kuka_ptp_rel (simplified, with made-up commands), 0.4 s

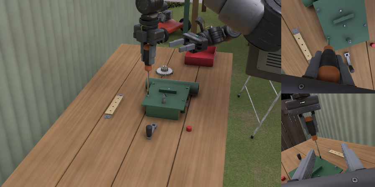R joints 49 55 -91 110 17 15 -125, 500 -125 192, 40 92 0, 92 -40 0, 54. L joints 116 2 -128 98 -52 20 -100, 514 72 206, 1 4 -100, -97 25 0, 29. Torso joints 804. Base. Camera -101 1060 721, 48 -73 -49, -84 -54 -1

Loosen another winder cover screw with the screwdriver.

R: PTP_REL {A1 0.05, A2 0.11, A3 0.03, A4 0.08, A5 -0.01, A6 0.03, A7 0.08}
L: PTP_REL {A1 -0.90, A2 0.13, A3 0.24, A4 0.28, A5 -0.26, A6 -1.72, A7 -12.41}
L: GRIP(0.4)
SET_torso({t1 -0.9})
